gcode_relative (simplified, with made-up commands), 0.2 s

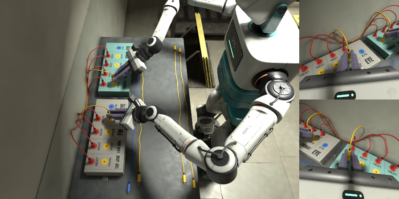R 648 -35 105, 76 32 -57, 39 -92 1, 12. L 644 175 105, 77 -31 -57, -37 -93 0, 13. Base. Camera 463 661 971, 1 -55 -83, -100 -3 1

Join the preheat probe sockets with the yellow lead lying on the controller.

T1 G91 G1 X11.9 Y0.0 Z0.5 A0.0 B0.0 C0.0 S0.0
T2 G91 G1 X11.6 Y0.0 Z0.5 A0.0 B0.0 C0.0 S0.0
M100 (base) -11.6 0.0 0.0
